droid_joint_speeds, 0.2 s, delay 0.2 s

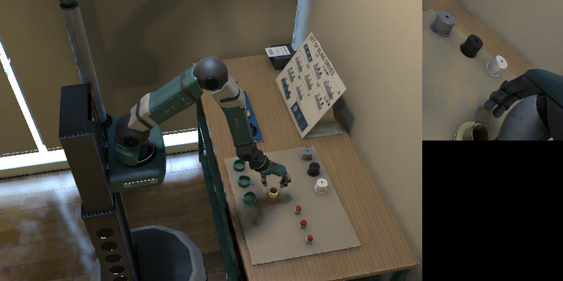R joints 10 43 124 -24 0, 546 -69 79, 0 1 -100, 98 -18 0, 46, tips 15 16 124, 24 77 126, 6 77 125. Torso joints 677. Base. Camera 120 -1072 1434, 13 68 -72, 98 -20 -1

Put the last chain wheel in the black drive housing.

[0.00, 0.01, -0.01, 0.00, 0.00, 0.52, 0.000, 0.000, 0.000, 0.000, 0.000, 0.000, 0.000, 0.000, 0.000, 0.000, 0.000, 0.000, 0.00]
